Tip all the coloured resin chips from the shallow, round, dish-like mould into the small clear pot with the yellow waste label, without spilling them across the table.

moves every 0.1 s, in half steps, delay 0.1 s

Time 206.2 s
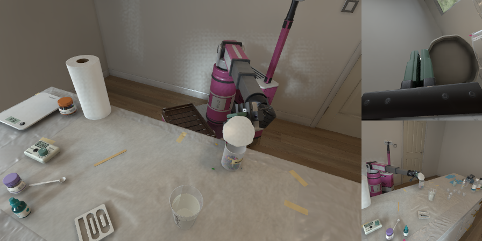C539 R541590367423464448510574434002e580608418

hold
hold
R492492501510500499500
R486486499518498496500
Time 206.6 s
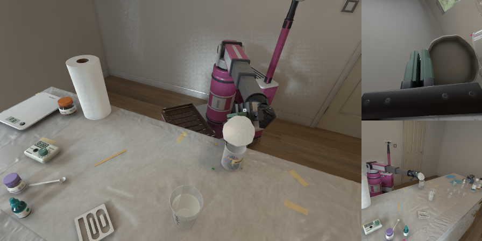C539 R541589367423464448510574434002e579607418

R472482499528496495500
R458482498534492494500
R446480500536490496500
R442482500536488496500
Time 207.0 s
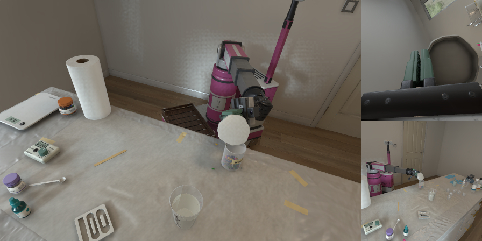C539 R534586367424479438515586452002e572597422

R434484501536488496500
R432486501536486496500
R430488499534486498500
R430490499534486500500
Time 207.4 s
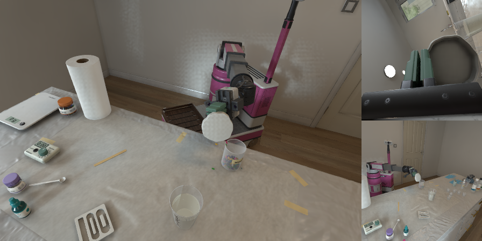C539 R520584366430498428520595478002e556587426

R428492500536486500500
R426492502536486502500
R426494500534484502500
R426496500535484504500
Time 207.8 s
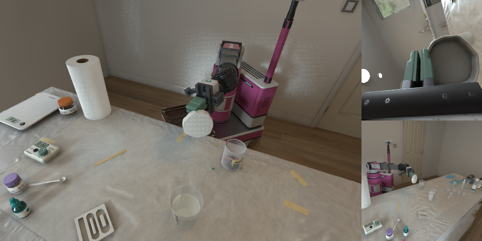C539 R505583366438516423520598505002e539578427

R426496500535484504500
R426496500535484506500
R428498500535484506500
R426498502535484508500
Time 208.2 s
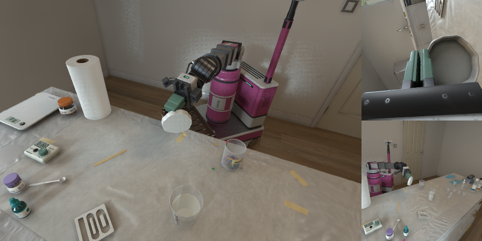C539 R489582365446534423514594531002e521570426

R426500502533484509500
R426500502533484509500
R426500502533484511500
R428500502533484513500
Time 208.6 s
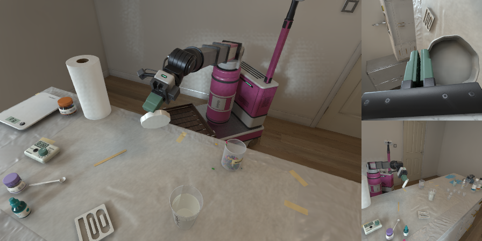C539 R473583365453550427503584555002e504564422

R426502504531484513500
R426502506531484513500
R426504506532484515500
R428504505532482515500
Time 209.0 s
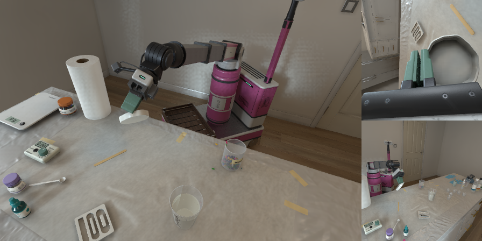C539 R458584365456561435488568572002e488559418

R428506505530482515500
R426506508530484517500
R428508507528484517500
R427510510528484517500
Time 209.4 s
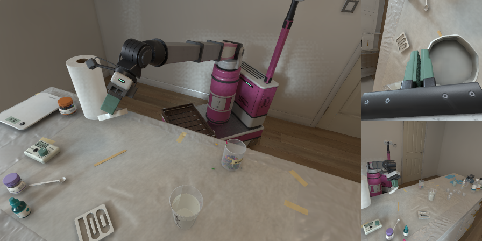C539 R443586366456570444471548583002e474557414

R427518512528484519500
R429526511528484521500
R427536514528484521500
R427544514526484521500
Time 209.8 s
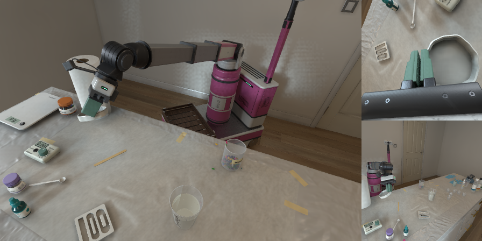C539 R427591368452574453455525586002e462561411

R427556514526484521500
R429568513524484522500
R435578513518488516500
R445584512511492511500
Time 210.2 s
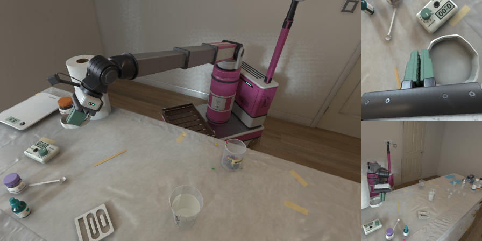C539 R412605370445574461443501582002e451575410

R467574508
R485560506500498502500
R494538505
R498522502
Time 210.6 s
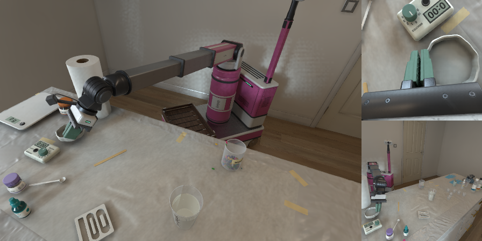C539 R406620371444573461440496580002e447588411

R500506502
R500500502
hold
hold
R498498502500500498540
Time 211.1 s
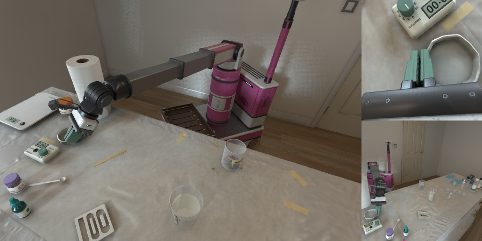C539 R406622371444573461440496580003e447589411

R498498502500500500540
R498498502500500500540
R500498500500500500540
R500496500500500500540
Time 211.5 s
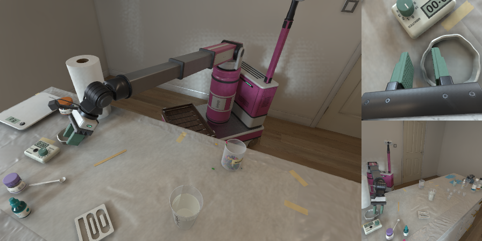C539 R406622371444573461440496580043e447589411

R498496502498500500540
R498496502498500500512
hold
R504486502
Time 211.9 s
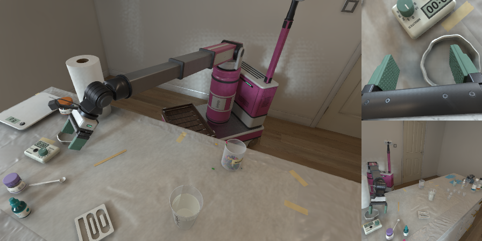C539 R406622371444573461440497580083e447589411

R510468501502500498500
R528452497504498496500
R554444492507494493500
R577446490509492491500
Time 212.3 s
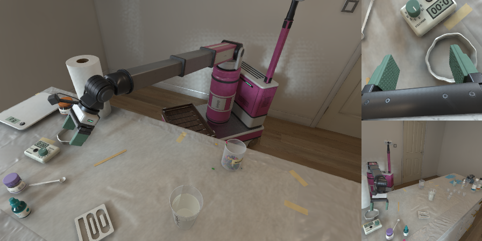C539 R412614370446576462439496579083e452580410

R595450488511490491500
R605460487513490489500
R609468485513490489500
R609472485513490489500
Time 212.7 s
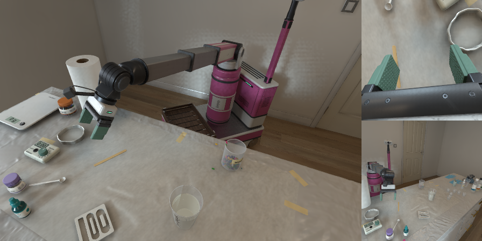C539 R434605368455582466433494574083e468569406

R611478484513488487500
R611480486513488487500
R611482486513490487500
R611484486513490487500
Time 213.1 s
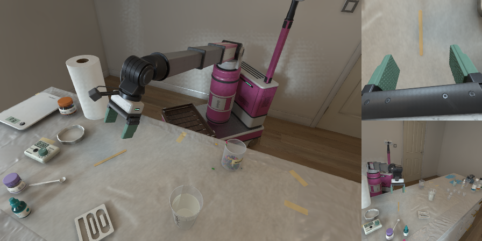C539 R458601364465589471427493568083e485563401

R613486484513488489500
R613488484513488489500
R611490486513490487500
R611490486513490487500
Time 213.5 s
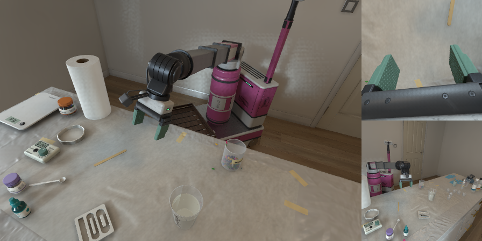C539 R482599361475594477421494561083e503559395

R611490486513488487500
R613492484513488487500
R613494486513490487500
R613494486515490488500
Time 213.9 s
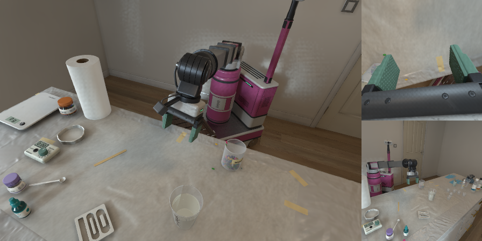C539 R506598358485598485416496554083e520556389

R613496486515488488500
R611498486513488487500
R611500486513490487500
R601500487513490489500
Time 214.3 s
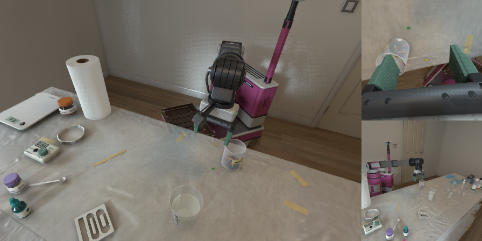C539 R531598355495600495411498546083e539555382

R583504489511492489500
R558504494505494491500
R524500498
R504496502
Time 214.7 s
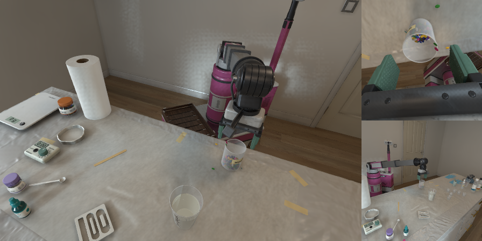C539 R544599353500600500409500542083e548556378

R498496502500500500500
hold
R498504500
R496516500
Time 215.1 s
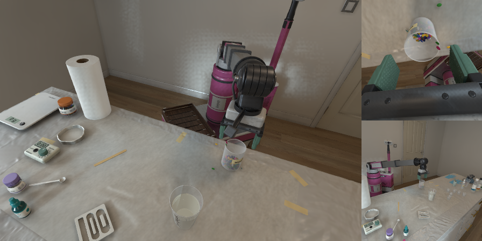C539 R544600353500600500409500542083e548556378

R496522500
R496522500
R496518500
R500510500
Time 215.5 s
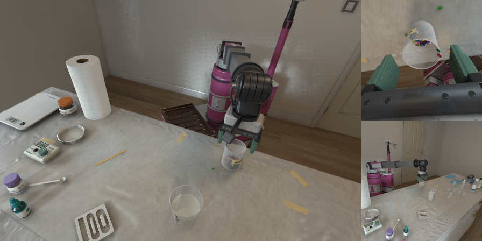C539 R543605353500600500409500542083e547561378

R508502497
R515498492
R521498490
R523498490
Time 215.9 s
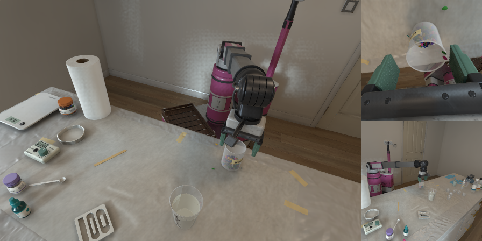C539 R546606351500600500409500542084e550562376

R519494492
R510488497
R500476502
R492462505
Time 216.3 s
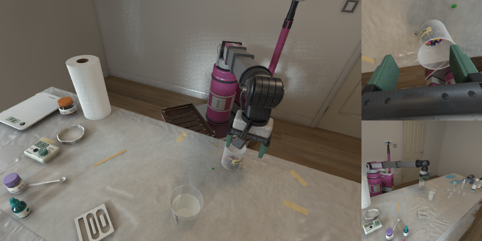C539 R549604350500600500409500542083e553560375

R490462505
hold
R496492502
hold
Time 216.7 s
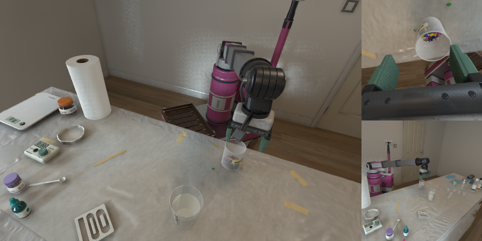C539 R548599351500600500409500542083e552556375

R498496502
hold
R497496506500504500460
R492494515500510500460
R485494528500518500460
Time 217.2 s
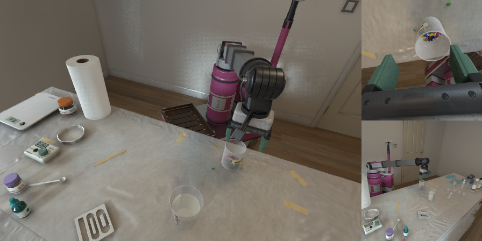C539 R548599351500600500410500544057e551555376

R480498538500526500476
R477504545500532500500
R477510547500534500500
R477516547500534500500
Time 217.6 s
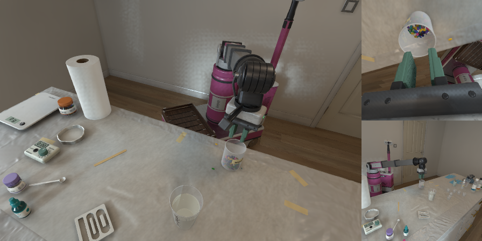C539 R543600359500600500421500561019e547557385

R475522547500534498500
R473534549500534498500
R475546549500534500500
R478558542500530500500
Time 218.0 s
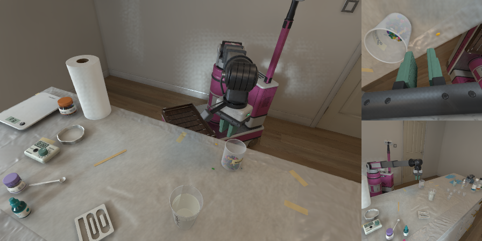C539 R538606369500600500438501579019e543564395

R483568532500522500500
R488568519500514500500
R493552511500508500500
R496532504
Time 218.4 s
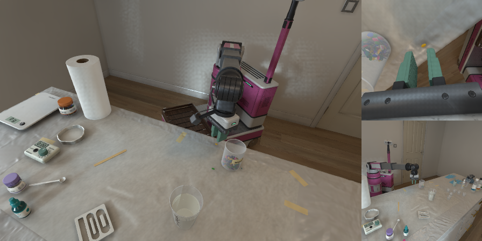C539 R535621375500600500451500587019e541577399

R498512502
hold
hold
R498498500
R498502500
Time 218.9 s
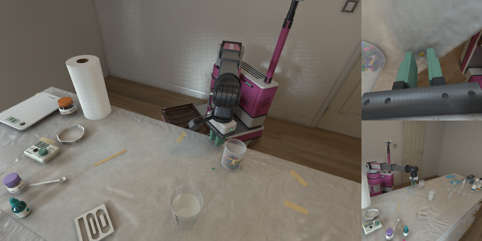C539 R535624375500600500451500587019e540579399

R498506502
R498508502
R498508502
R498506500
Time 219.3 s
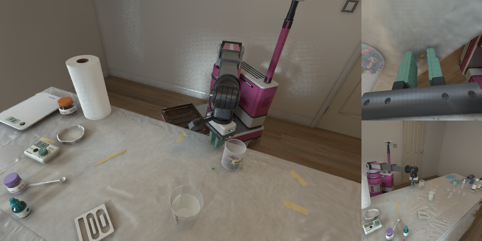C539 R535626375500600500451500587019e540581400

R498506500
R498506502
R498504502
R498502502
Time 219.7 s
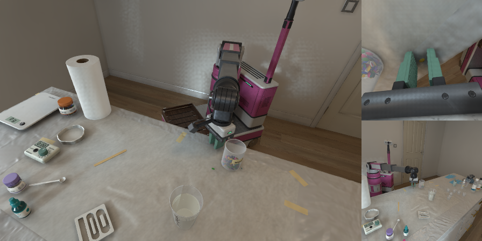C539 R535627375500600500451500587019e540582399

R498496502
hold
hold
hold
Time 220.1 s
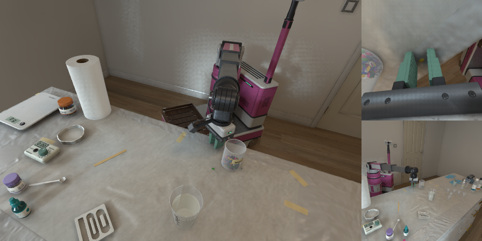C539 R535627375500600500451500587019e540582399

hold
hold
R500498500500500500488
R500496500
R498496502
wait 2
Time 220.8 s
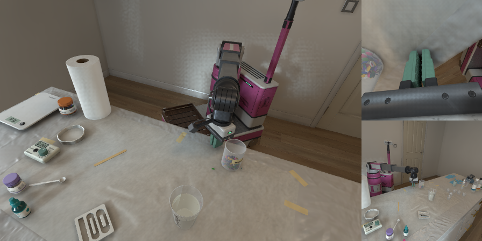C539 R535627375500600500451500587005e540582400

hold
hold
hold
hold
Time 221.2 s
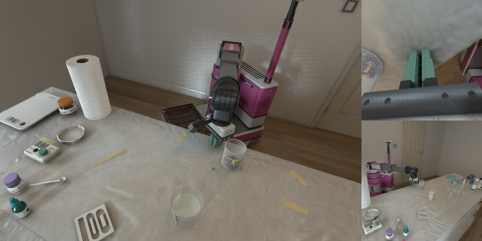C539 R535627375500600500451500587005e540582399

hold
hold
hold
R500486500
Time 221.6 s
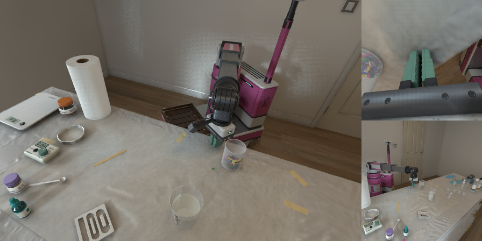C539 R535627375500600500451500587005e540582399

R500464502
R500438500
R500414500
R503406488
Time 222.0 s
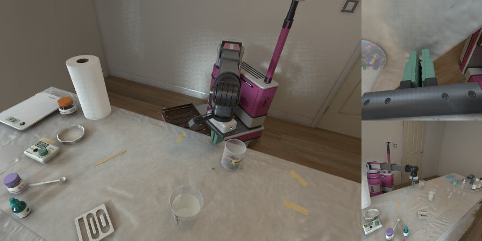C539 R535618375500600500451500587005e540571399

R511410471
R521434448
R528466425
R532490418
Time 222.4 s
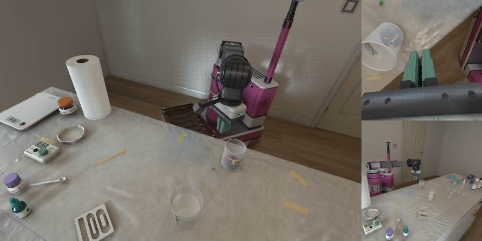C539 R538602367500600500451500587005e544559388

R529502427
R517502452
R508500479
hold
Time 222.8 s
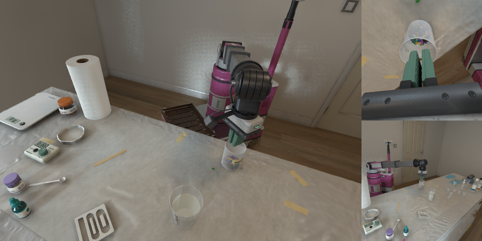C539 R544603353500600500451500587005e548559377

hold
hold
hold
hold
